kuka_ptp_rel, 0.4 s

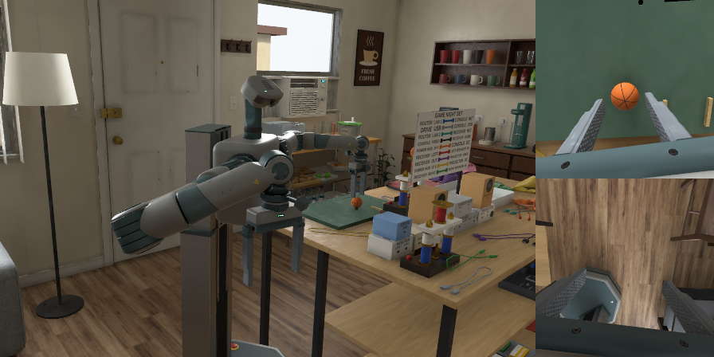R joints 109 104 -82 130 104 -113 68, 285 -543 234, 0 -1 -100, -63 -78 0, 128. L joints 105 98 -104 93 -92 91 -33, 380 728 102, 0 0 -100, 47 88 0, 68. Torso joints 655. Base. Camera 535 -1494 712, -26 93 -24, 96 28 3

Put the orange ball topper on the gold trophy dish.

L: PTP_REL {A1 -3.72, A2 -0.53, A3 -3.37, A4 -0.58, A5 0.27, A6 -7.09, A7 0.02}
